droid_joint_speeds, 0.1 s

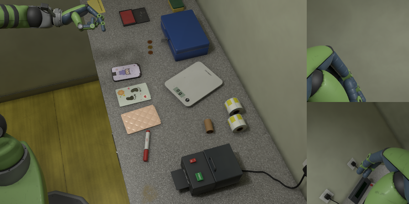R joints 23 -43 15 142 -14 2 82, 444 -304 411, 82 45 -35, 48 -88 -1, 118, tips 15 -28 141, 23 110 144, 6 110 144. L joints 32 -14 -3 125 97 45 -55, 531 399 391, 62 -75 -24, -78 -61 -13, 0, tips 22 -48 91, 15 -42 144, 6 -33 84. Torso joints 478. Camera 480 -508 1221, 14 55 -82, 96 -27 -2

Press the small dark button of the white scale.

[-0.01, 0.00, -0.02, 0.00, -0.01, 0.00, -0.01, 0.00, 0.000, 0.000, 0.000, 0.000, 0.000, 0.000, 0.000, 0.000, 0.000, -0.16, 0.37, 0.29, -0.11, 0.46, -0.52, -1.03, 1.00, 0.000, 0.000, 0.000, 0.000, 0.000, 0.000, 0.000, 0.000, 0.000, 0.000]
